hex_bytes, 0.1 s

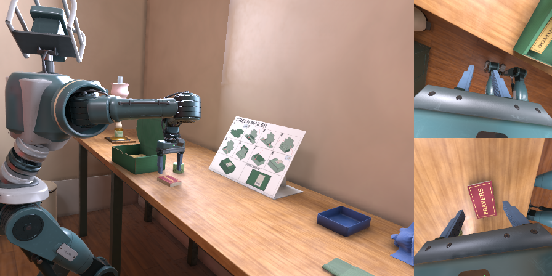R -125 387 1251, 0 100 -1, -73 0 -69, 86. L -549 298 1535, 0 100 0, 74 0 -67, 40. Base. Camera 1226, 2 19 98, 100 -8 0

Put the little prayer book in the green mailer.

80180281F800800800382800800800800800800A2A800800800
